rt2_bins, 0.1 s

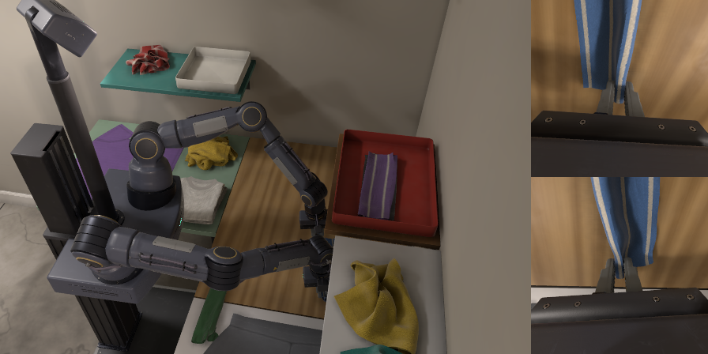R 659 -39 789, 11 2 -99, 98 16 11, 13. L 622 185 788, 11 1 -99, -99 -11 -11, 14. Base. Camera 647 -918 2154, -13 70 -70, 99 16 -2

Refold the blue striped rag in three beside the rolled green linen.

0 128 128 128 128 127 128 243 128 128 128 128 128 128 241 128 128 128
